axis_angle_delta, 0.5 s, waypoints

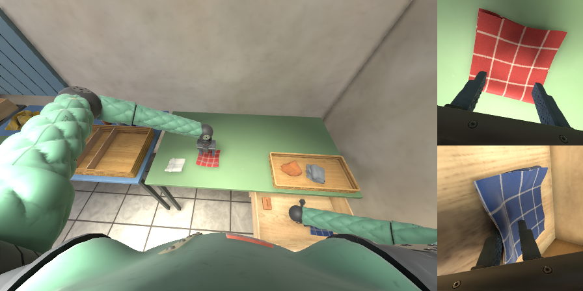R 316 -578 660, -5 -70 -71, -4 -71 71, 24. L 678 73 875, 0 1 -100, -9 -100 -1, 69. Base. Head 0 52. Camera 137 -4 1666, 61 0 -79, 0 -100 0

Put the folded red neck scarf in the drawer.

right position: 0.2 2.6 1.7; rotation: 1.00 -0.10 0.00 2.6; gripper: 2.7
left position: 0.0 0.0 0.0
base: 0.0 0.0 0.0
head: 0.1 0.0
